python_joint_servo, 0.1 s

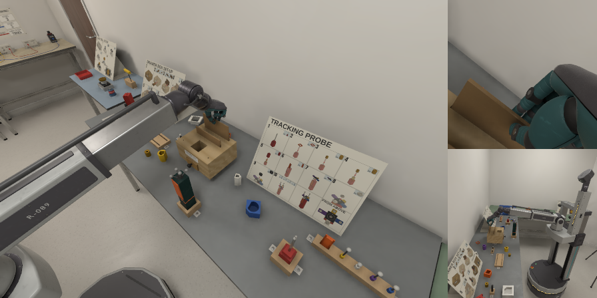R joints 18 96 231 1 -57 0, 839 -235 220, 3 1 -100, 95 -30 3, 1, tips 15 39 122, 23 56 121, 6 55 123, -8 29 66, -17 31 58. Torso joints 664. Base. Camera 202 -598 756, 63 33 -70, 41 -91 -6
arm.servo_j([0.313, 1.673, 0.231, 0.021, -1.001, -0.002])
arm.gripper.move(0.001)
arm.move_thumb(0.015, 0.039, 0.122)
arm.move_index(0.023, 0.056, 0.121)
arm.move_middle(0.006, 0.055, 0.123)
arm.move_ring(-0.008, 0.029, 0.066)
arm.move_little(-0.017, 0.031, 0.058)
torso.move(0.664)
base.move(0.000, 0.000, 0.000)

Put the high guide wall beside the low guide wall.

arm.servo_j([0.313, 1.667, 0.229, 0.023, -0.991, -0.003])
arm.gripper.move(0.000)
arm.move_thumb(0.015, 0.047, 0.119)
arm.move_index(0.023, 0.053, 0.120)
arm.move_middle(0.006, 0.052, 0.121)
arm.move_ring(-0.008, 0.029, 0.064)
arm.move_little(-0.016, 0.031, 0.060)
